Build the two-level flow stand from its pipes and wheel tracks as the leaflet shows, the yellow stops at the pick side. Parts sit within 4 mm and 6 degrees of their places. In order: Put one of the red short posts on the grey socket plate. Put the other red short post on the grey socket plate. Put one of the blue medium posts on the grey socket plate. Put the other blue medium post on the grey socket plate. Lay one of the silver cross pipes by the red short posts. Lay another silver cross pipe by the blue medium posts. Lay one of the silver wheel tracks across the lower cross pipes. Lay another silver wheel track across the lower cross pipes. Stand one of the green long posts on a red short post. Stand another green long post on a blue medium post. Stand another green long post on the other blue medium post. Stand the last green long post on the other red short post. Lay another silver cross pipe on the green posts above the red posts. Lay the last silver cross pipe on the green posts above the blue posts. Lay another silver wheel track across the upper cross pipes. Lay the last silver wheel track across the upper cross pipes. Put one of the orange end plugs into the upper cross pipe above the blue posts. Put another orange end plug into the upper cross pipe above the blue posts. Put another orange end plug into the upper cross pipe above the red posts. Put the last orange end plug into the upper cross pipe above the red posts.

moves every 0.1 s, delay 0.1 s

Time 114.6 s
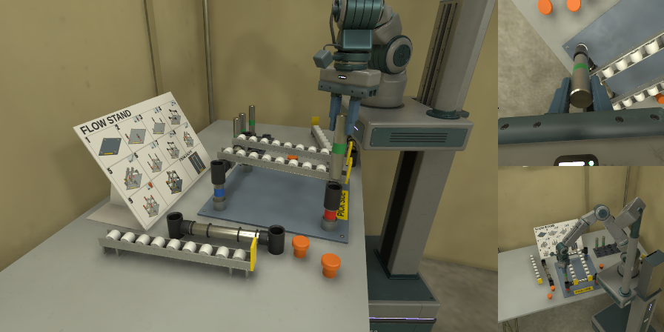C524 R549550406500600500433500574027e559443479

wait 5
R500500501
hold
hold
hold
R501506501
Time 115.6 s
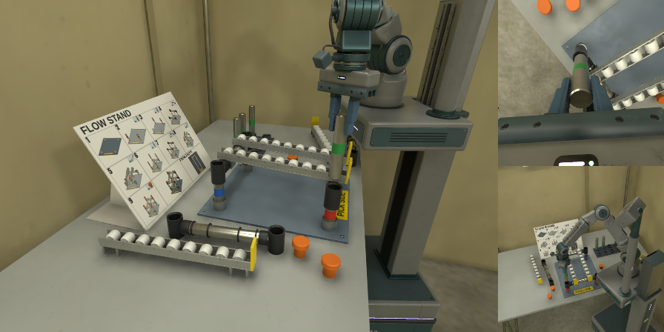C524 R549550407500600500433500574027e559443479

R502512501501500500500
R502518501
R502519500
R501521501
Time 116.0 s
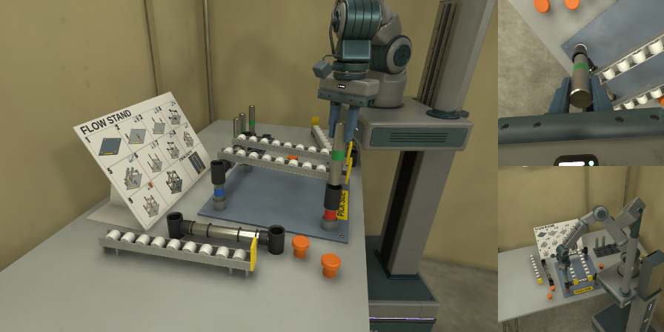C524 R549556407500600501433500574027e557445477

R500520501
R500517500
R500512500
R500506500
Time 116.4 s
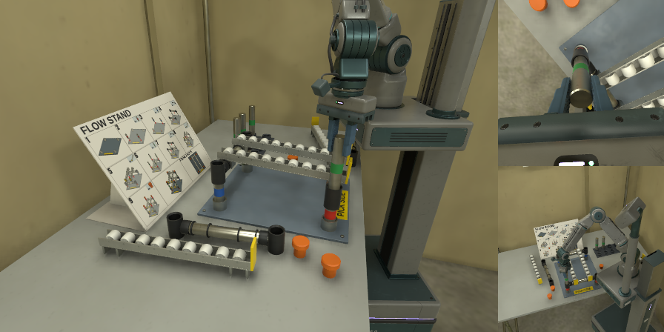C524 R549563407500600501433500574027e555448474

hold
hold
R500504500500500500523
hold
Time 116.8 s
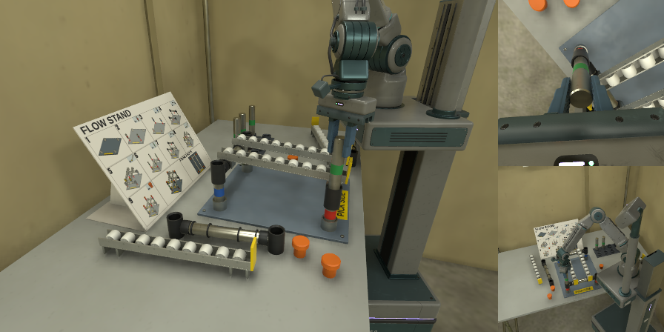C524 R549563407500600501433500574041e555448473

hold
hold
R500498501
R500492501
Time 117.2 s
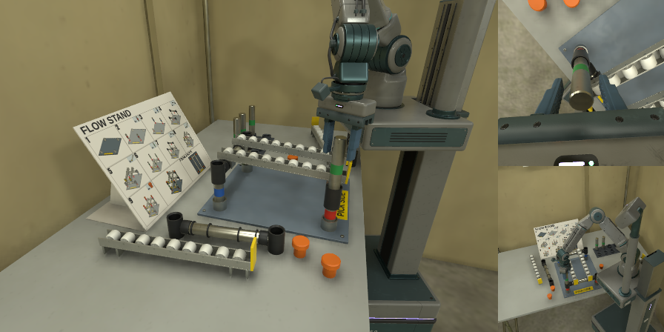C524 R549564407500600501433500574050e555448473

R500484500
R500470500
R499461503e510486519
R493463514500502500500e510484525
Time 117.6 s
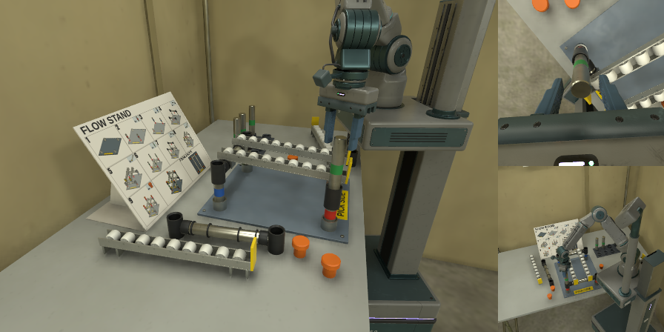C524 R549554407500600500433500574050e558444478

R486473528500505499500
R476486544500509499500
R470497557500511500500
R467505564500512500500
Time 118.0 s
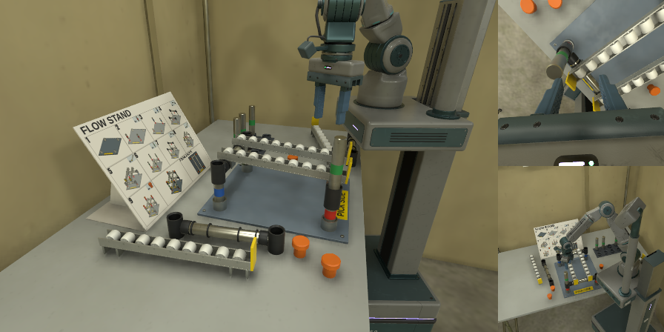C524 R541547423500600500441500581050e563437491

R466510565500512500500
R466513564501512500500
R467515564501511500500e499499528
R467515564501511500500e496501528
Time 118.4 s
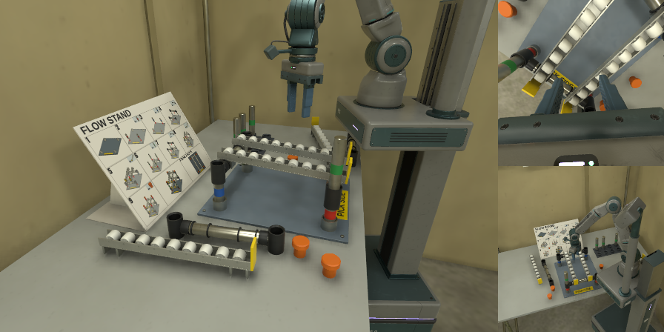C524 R528551448501600500455500589050e565435503

R467515564500512500500e494503528
R467515564500512500500e493504526
R467515564500512501500e492507527
R467515564501512501500
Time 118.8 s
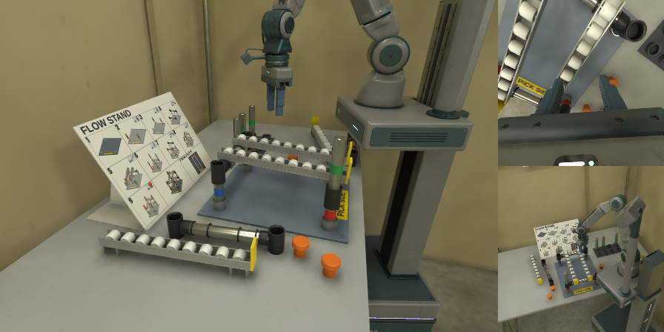C524 R515557474501600500471500596050e562436515

R467516564501512500500
R467516563500512500500
R467515563500512501500
R467515564500512501500
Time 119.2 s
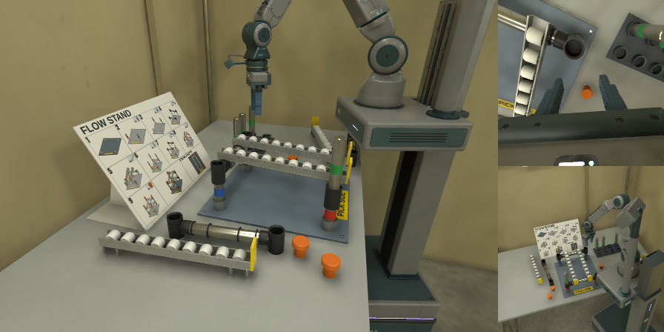C524 R502564499500600500487500599050e557442526

R468515563501511500500e486520531
R470514558501510500500
R474512550500509500500
R482508535500507501500
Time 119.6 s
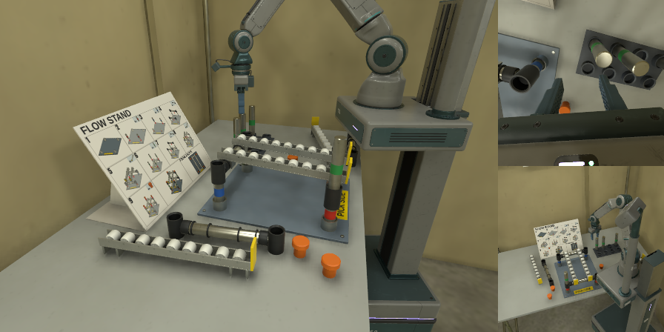C524 R490569523501600500501500600050e552450537

R489505522500505501500
R494502510
R498501504
hold
